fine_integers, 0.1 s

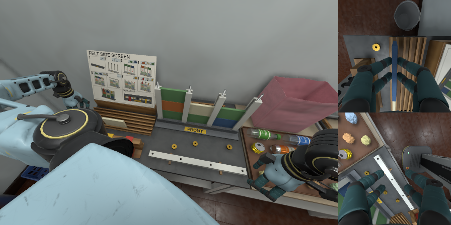R 346 -124 238, 0 -1 -100, -100 0 0, 42, tips 18 -29 131, 19 29 131, -19 29 131, -19 -29 131. L 112 696 128, 0 0 -100, 87 50 0, 5, tips 19 10 130, 19 -11 130, -19 -11 130, -19 10 130. Base. Head 41 52. Camera 109 51 663, 46 40 -79, 65 -76 0
34611,-12420,23804,22236,-22140,69,4242,1848,-2924,13104,1857,2937,13078,-1857,2940,13115,-1857,-2899,13099,11238,69616,12790,-15710,-27179,-17,510,1851,1045,13026,1857,-1086,13020,-1857,-1082,13008,-1857,1049,12999,0,0,0,7071,9130

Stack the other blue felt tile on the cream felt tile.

34611,-12431,23799,22242,-22147,56,4245,1848,-2930,13100,1857,2938,13050,-1857,2921,13087,-1857,-2999,13071,12058,68233,19006,-15720,-27187,12,0,1850,404,12737,1857,-29,12511,-1857,-26,12547,-1857,-32,12501,-5,9,-2,7069,9129
